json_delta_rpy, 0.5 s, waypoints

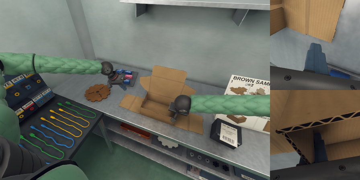R 656 -86 25, 41 -3 -91, 7 100 0, 3. L 695 303 95, 20 -46 -87, 18 89 -43, 0. Base. Camera 140 30 659, 69 24 -69, 33 -95 0

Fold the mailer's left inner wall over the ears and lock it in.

{"right": {"position": {"x": 0.1, "y": -0.7, "z": -5.1}, "rotation": {"roll": 0.1, "pitch": -0.9, "yaw": 0.0}, "grip": 0.00}, "left": {"position": {"x": 4.5, "y": 26.1, "z": -6.1}, "rotation": {"roll": -3.9, "pitch": 0.3, "yaw": -1.0}}, "base": {"forward": 0.0, "left": 0.1, "turn_left": 0.0}}
